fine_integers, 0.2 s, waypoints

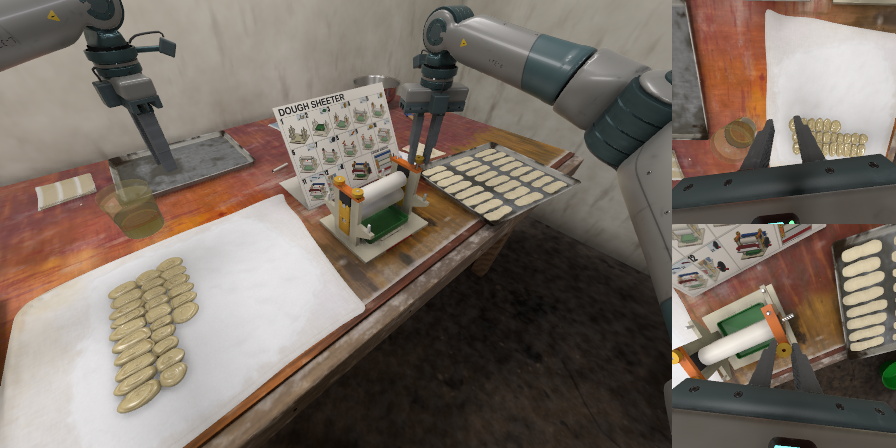R 742 -207 194, 0 0 -100, 9 -100 0, 26. L 643 361 239, 0 0 -100, -68 -73 0, 35. Base. Head 0 42. Camera 140 1 517, 74 0 -67, 0 -100 0
74186,-20651,19424,-31378,-1356,27,2586,64306,36064,23923,29208,-11512,73,3517,0,0,0,-6,7322

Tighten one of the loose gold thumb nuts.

74124,-20640,18729,-31367,-1352,23,14,64299,36068,23925,29206,-11511,76,3517,-1,1,0,-31,7321
